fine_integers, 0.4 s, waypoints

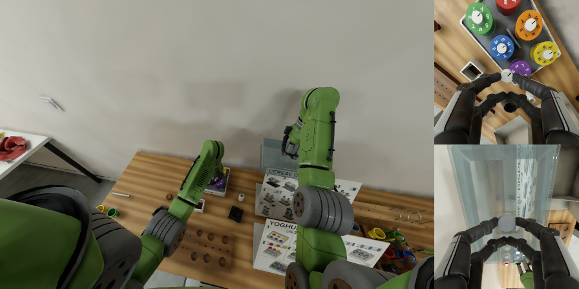R 535 -232 370, 0 1 -100, -100 5 0, 24, tips 18 -19 146, 18 20 146, -18 6 142, -18 -5 142. L 449 85 170, -1 0 -100, 71 -70 -1, 17, tips 18 17 147, 18 -16 147, -18 -6 143, -18 9 144. Base. Camera 110 11 875, 63 10 -77, 16 -99 0
53522,-23162,37040,-21676,22720,92,2355,1844,-1917,14644,1842,2038,14646,-1843,612,14160,-1842,-531,14176,44935,8511,16956,-28906,-12162,66,1708,1844,1659,14663,1842,-1648,14670,-1842,-618,14301,-1842,867,14381,0,0,0

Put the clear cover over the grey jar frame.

52607,-33744,38537,-21695,22759,14,881,1845,-120,13931,1842,-509,13622,-1842,-328,13724,-1842,406,13737,44441,5749,14737,-29546,-10755,44,255,1843,986,14365,1842,-592,14326,-1842,-540,14266,-1842,853,14316,2,-10,-2
